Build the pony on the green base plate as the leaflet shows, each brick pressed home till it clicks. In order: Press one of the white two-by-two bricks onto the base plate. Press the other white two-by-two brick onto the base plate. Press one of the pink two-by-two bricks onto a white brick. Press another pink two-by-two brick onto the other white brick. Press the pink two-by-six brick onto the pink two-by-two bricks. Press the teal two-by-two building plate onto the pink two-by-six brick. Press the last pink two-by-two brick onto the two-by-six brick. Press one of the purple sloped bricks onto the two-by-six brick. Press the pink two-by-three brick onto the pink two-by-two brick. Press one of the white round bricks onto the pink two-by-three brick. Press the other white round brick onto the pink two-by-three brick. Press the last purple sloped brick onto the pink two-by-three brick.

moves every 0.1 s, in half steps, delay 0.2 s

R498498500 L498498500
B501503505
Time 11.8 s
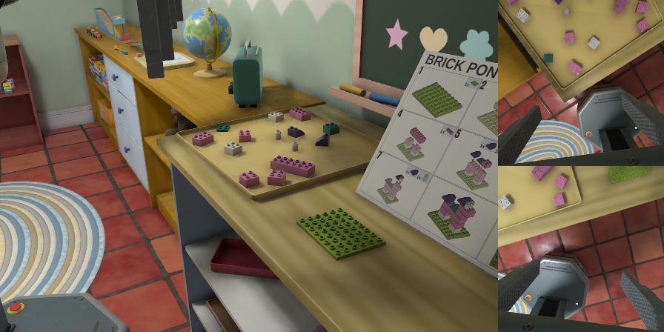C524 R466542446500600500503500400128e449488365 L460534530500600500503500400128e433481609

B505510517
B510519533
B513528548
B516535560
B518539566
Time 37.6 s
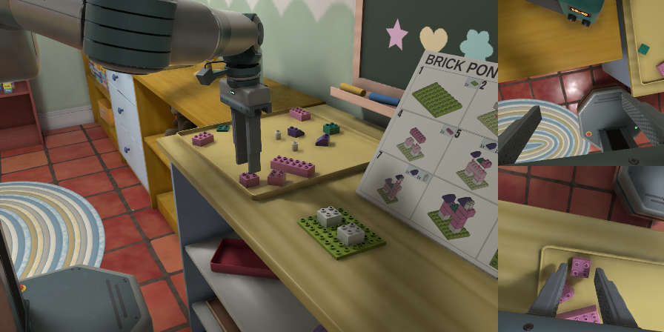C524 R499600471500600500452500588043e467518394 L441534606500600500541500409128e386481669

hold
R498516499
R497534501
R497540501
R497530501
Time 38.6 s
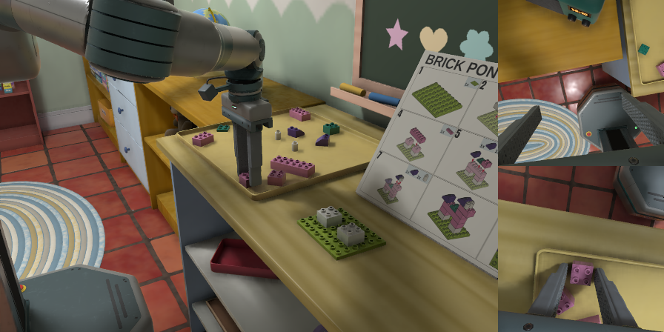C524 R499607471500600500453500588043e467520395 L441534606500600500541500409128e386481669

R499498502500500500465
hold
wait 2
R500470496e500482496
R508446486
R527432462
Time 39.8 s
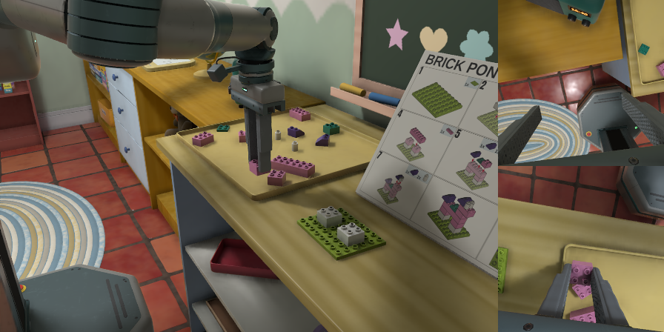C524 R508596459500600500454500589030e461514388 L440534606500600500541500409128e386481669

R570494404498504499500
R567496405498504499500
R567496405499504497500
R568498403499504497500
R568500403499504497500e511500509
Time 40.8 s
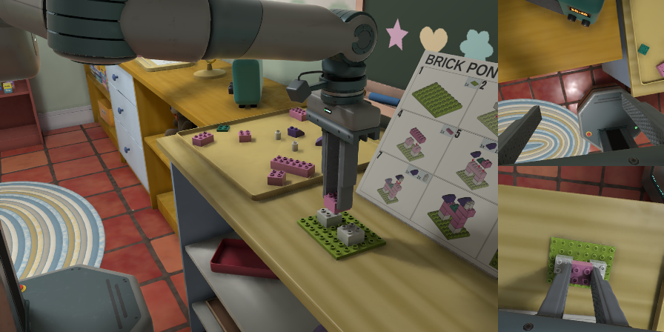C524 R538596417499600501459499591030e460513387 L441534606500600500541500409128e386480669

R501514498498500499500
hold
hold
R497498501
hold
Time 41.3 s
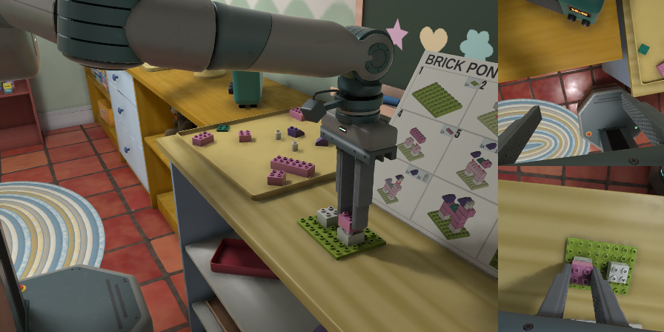C524 R541601414500600500460500592030e461515388 L441534606500600500541500409128e386480669

hold
hold
hold
R497496503
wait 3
R498504499
R497512497498500499500
R498520499
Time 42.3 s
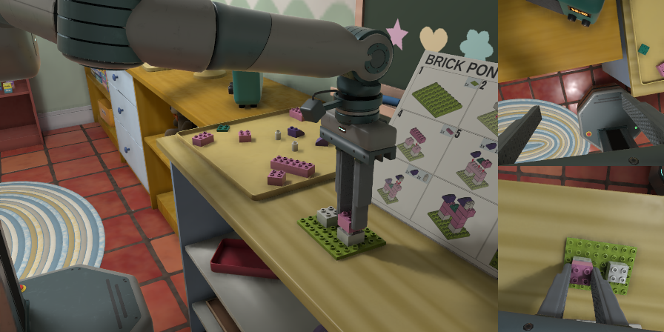C524 R541601414500600500460500592030e461515388 L441534606500600500541500409128e386480669

R497522501
hold
hold
R498518499
hold
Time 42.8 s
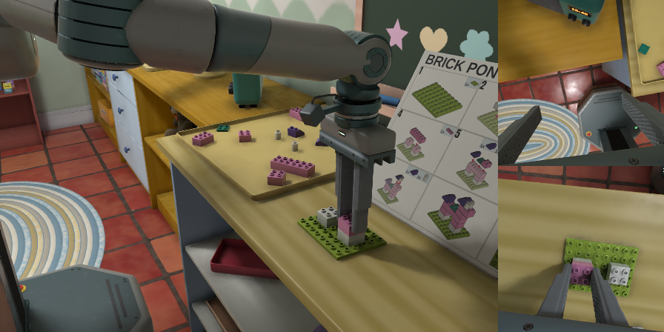C524 R541602414501600500460501592030e462515389 L440534606500600500541500409128e386480669

hold
R498510499
R498504499500500500513
R498502499
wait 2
R495488502
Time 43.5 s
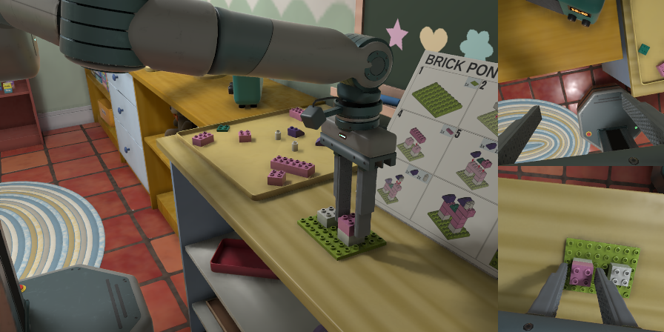C524 R542603414500600500460500592043e462516389 L441535606500600500541500409128e386480669

R495468507
R493446517500498500500
R481436548500488500500
R469442582500478500500
R457460608500470500500
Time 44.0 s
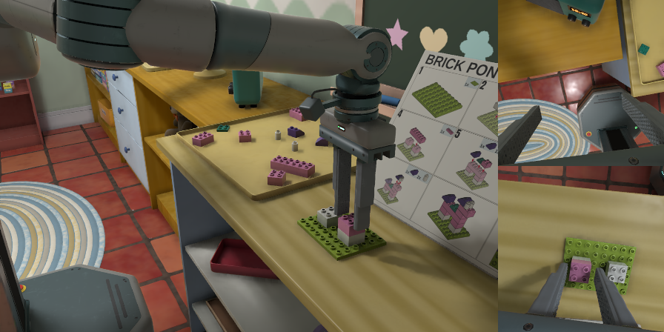C524 R541597415501600500459501591043e461513387 L441534606500600500541500409128e386480669

R455478618500468500500e521496518
R453492623499468502500e526498525
R453500623501466503500
R451502623502466501500
R451504623502466501500
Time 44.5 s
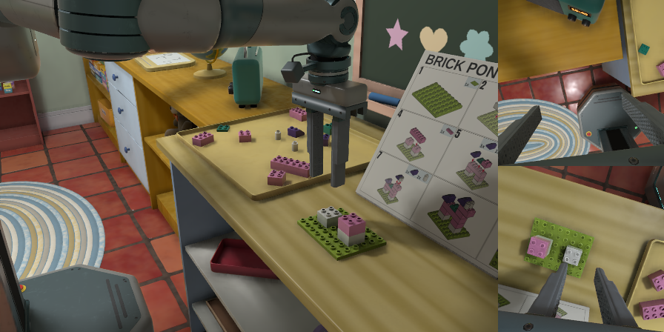C524 R532591440501600499440501580043e464512390 L441534606500600500541500409128e386481669

R451504623500468500500
R453504623500468500500
R453504623502468501500
R454504622502468501500e548510565
R451504623501468503500e552508575
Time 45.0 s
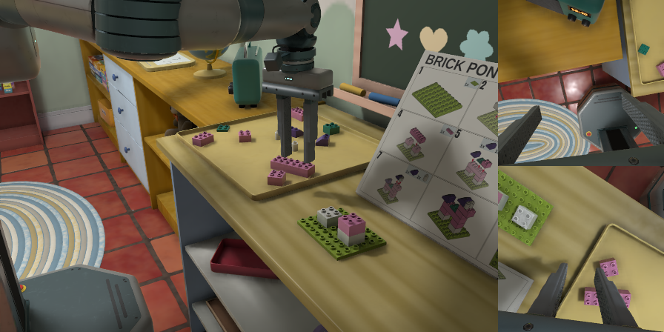C524 R522592467501600499421501562043e472515400 L441534606500600500541500409128e386481669

R451502623500466500500
R451502623500466500500
R454504622500466500500
R454504622502468501500
R454504622502468501500
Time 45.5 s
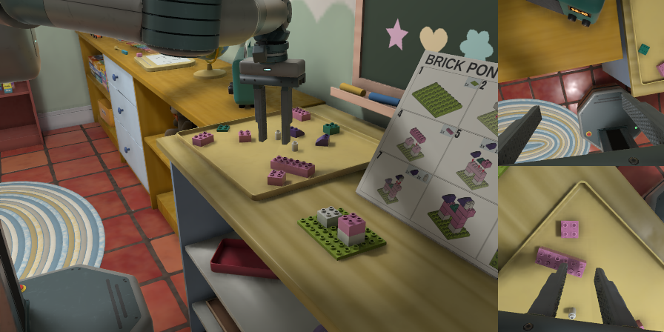C524 R512593494501600499408501539043e483518417 L441534606500600500541500409128e386481669

R451506623502468501500e540512604
R452508621500466500500
R454512615500466500500
R459514604500466500500
R467522582502468501500
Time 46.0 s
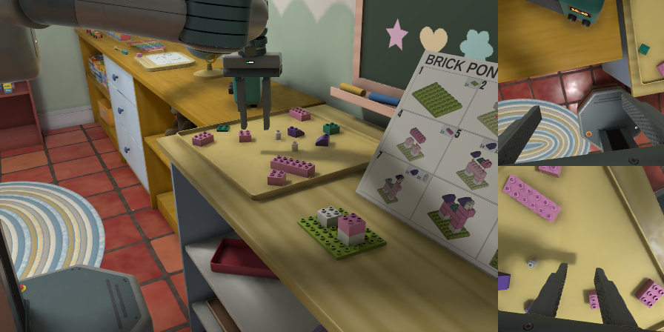C524 R501595521500600499401500515043e492521440 L441534606500600500541500409128e386481669

R477524558502470501500
R487520529502478501500
hold
hold
hold
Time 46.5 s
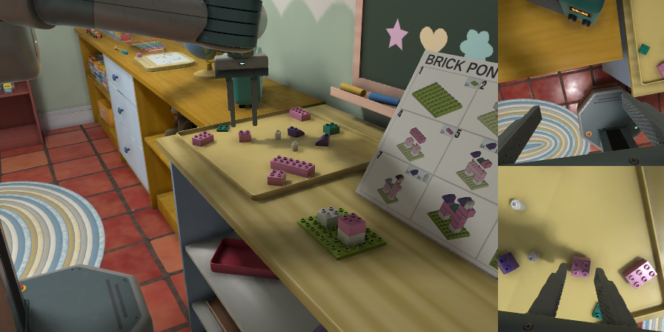C524 R496600536500600500400500493043e493524452 L440534606500600500541500409128e386481669

hold
hold
hold
R499498497
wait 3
R499518497
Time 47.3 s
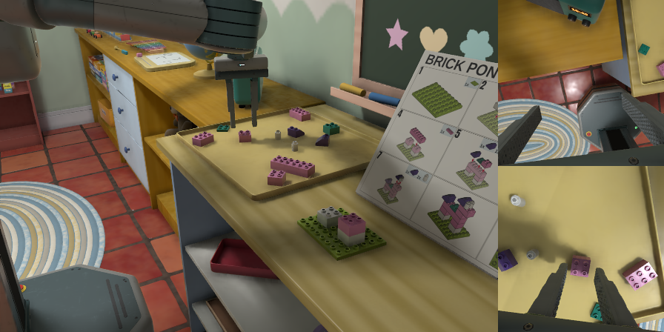C524 R496600536500600500400500492043e493524451 L440534606500600500541500409128e386481669

R501536498
R499544497
R500532500
R498518499
hold
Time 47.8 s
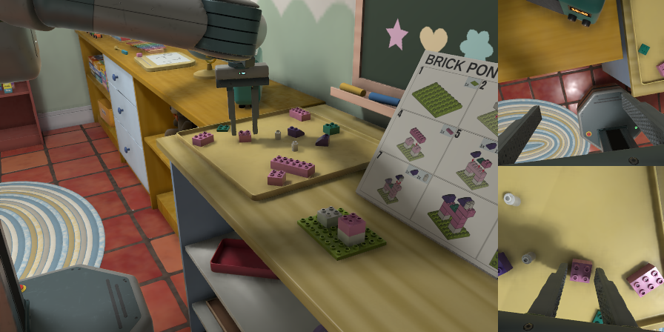C524 R496607536499600500400499492043e493527451 L441534606500600500541500409128e386481669

hold
R498498499501500498460
R498498499501500498460
R498498499500500500469
hold
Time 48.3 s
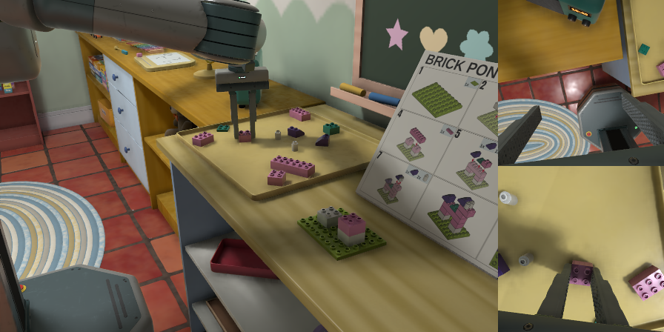C524 R496608536500600500400500492030e493528451 L440534606500600500541500409128e386481669

hold
hold
R503474488
R507452473
R520446439501498498500
R532458407500494500500e488462416
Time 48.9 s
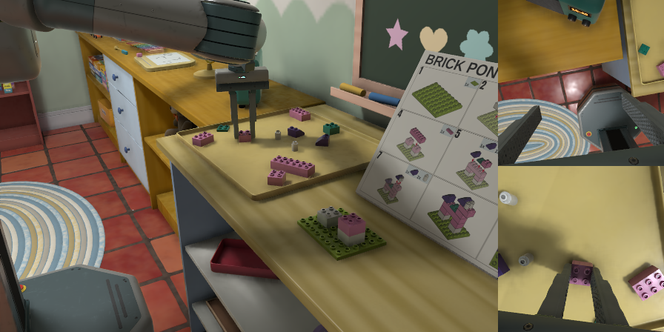C524 R496607535500600500400500492030e493528451 L440534606500600500541500409128e386481669

R539474384500490500500e478472399
R543482377499488502500e473472397
R541488376498488499500e467484401
R543490377498490499500e463482403
R543492377498490499500
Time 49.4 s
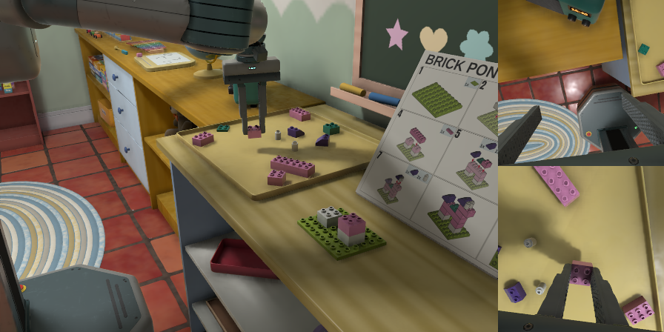C524 R503598516500600501401500487030e489520432 L440534606500600500541500409128e386481669

R543492377500490500500
R543492377500488500500
R541492376500488500500
R543492377498488499500
R543492377498490499500
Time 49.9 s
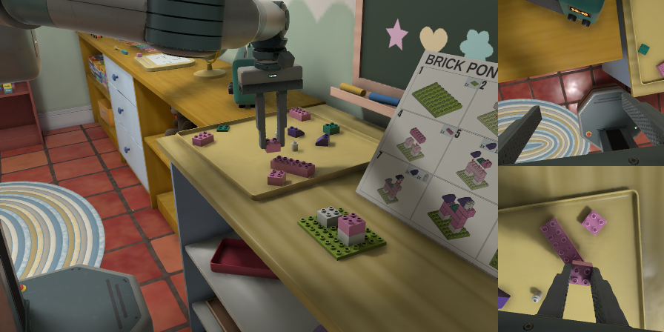C524 R514597486500600501403500478030e477516407 L441534606500600500541500409128e386481669

R542492379498490499500
R540492378498490499500e459486449
R540492378500488500500e466482459
R543494377500488500500e468488464
R543498377498488499500e472496470
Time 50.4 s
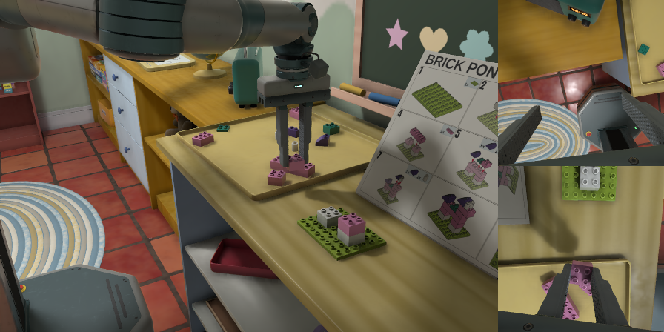C524 R524596458500600500405500469030e467513394 L441534606500600500541500409128e386481669

R540502382498490499500e477500477
R534510397498490499500e483500484
R526518420499490497500
R514524452
R505524478
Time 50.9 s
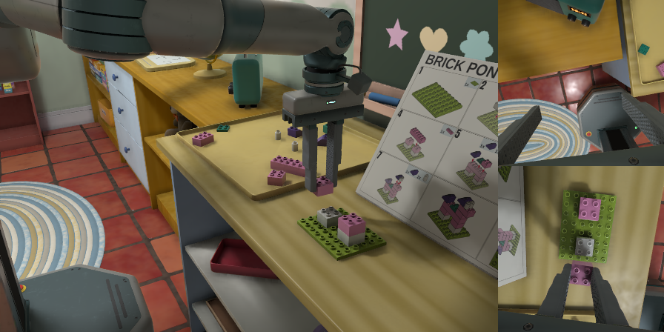C524 R533597433499600500408500461030e462513388 L441534606500600500541500409128e386481669

R502514496
hold
hold
hold
hold
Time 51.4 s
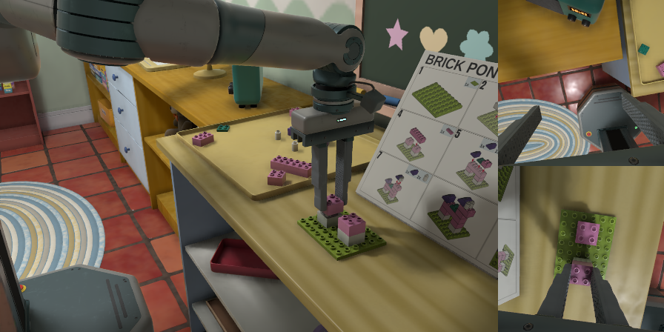C524 R535601428500600500409500459030e462513388 L441534606500600500541500409128e386481669

hold
R497496503
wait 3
R496506500500498500500
R496514500499496502500
R496522500
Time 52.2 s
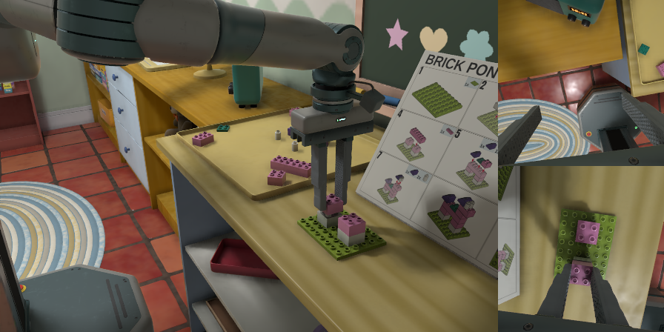C524 R535601428500600500409500459030e461514388 L441534606500600500541500409128e386481669

R497522501500500500500
hold
R498518499
hold
hold
